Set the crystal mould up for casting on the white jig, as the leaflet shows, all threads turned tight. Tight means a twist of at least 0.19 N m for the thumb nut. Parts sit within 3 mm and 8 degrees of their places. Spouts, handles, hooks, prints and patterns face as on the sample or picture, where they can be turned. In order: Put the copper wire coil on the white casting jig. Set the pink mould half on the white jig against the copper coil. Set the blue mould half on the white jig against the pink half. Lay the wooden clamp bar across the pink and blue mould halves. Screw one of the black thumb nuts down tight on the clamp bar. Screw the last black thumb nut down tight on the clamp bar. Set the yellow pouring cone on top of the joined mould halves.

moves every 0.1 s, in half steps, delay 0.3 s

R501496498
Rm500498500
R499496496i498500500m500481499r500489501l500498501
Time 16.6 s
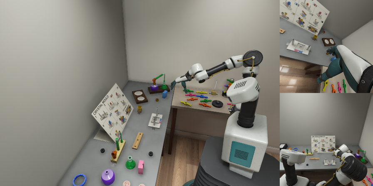C534 R573675517500600500414500551096t515488623i521606624m504606625r487607622l472604602e666598479

R499496496i496500500m500456485r500458494l502476507
Ri495500500m502445462r502437467l506446496
Rm502460456r503450448l507439468
Ri498500500l505462455
Rl501489465
Rm500499494l500500486
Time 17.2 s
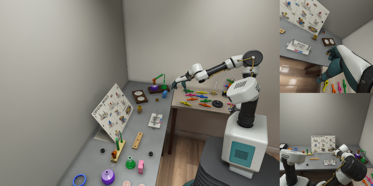C534 R573675517500600500414500551080t515488623i517606624m504561609r488562613l474576609e666597479

Rm500500495r500501495l501500495
R501492496l501501497
R501480496l500501497e505488503
R503462495r500500499l500501499e504470501
R503448497502500501500e504454501
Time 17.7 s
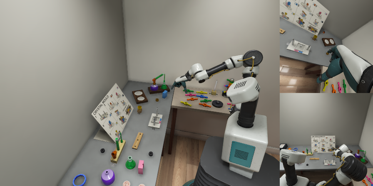C534 R573675517500600500414500551072t515488623i515605624m506544575r490540568l479538562e666597478

R505440495502500501500e505450495
R507426494503500503500e513448486
R508422492502500506500e521450486
R508426492502500506500e525454491
R508434492503500503500e522458496
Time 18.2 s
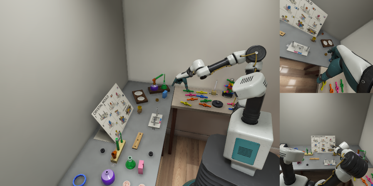C534 R574663516499600501414498551072t515488623i515605624m506544574r490540566l479539560e667585475

R508434492503500503500e522458496
R508434492e522458496
R506436492502500501500e520456497
R506432492502500501500e520456497
R506434492503500503500e520456499
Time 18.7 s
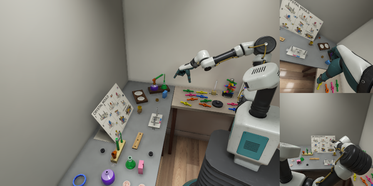C534 R576647515495600503414494551072t515488623i515605624m506544574r490540566l479539560e671575472

R505440495e516458500
R503454495e515466510
R501470496e512482513
R499488496500500500500
hold
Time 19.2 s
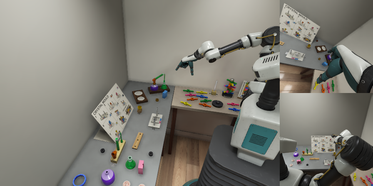C534 R578630514492600505415491551072t515488623i515606624m506544574r490540566l479539560e675560471

hold
hold
hold
hold
R499496498 B505496507
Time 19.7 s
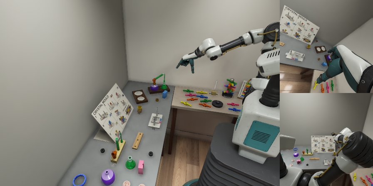C534 R578628514492600505415491551072t515488623i515606624m506544574r490540566l479539560e676559471

B513489521
B524481536
B533474550
B541468561
B546465568
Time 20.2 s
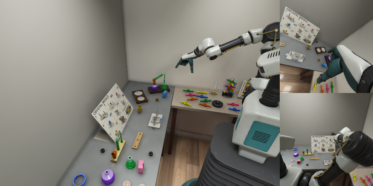C534 R573627514491599505413490548072t515488623i515606624m506544574r490540566l479539560e669559480

B548464571
B546465569
B543467566
B537472556
B530477545
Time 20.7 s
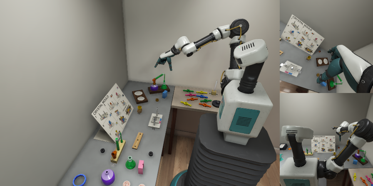C534 R531629524491600502404491526072t515488623i515606624m506544574r490540566l479539560e632559511

B520484531
B510492516
hold
hold
hold
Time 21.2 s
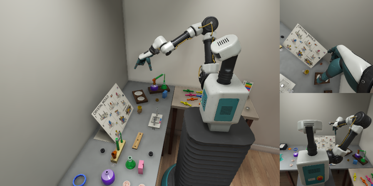C534 R501629522491600501401491509072t515488623i515606624m506544574r490540566l479539560e608558525

hold
hold
hold
hold
hold
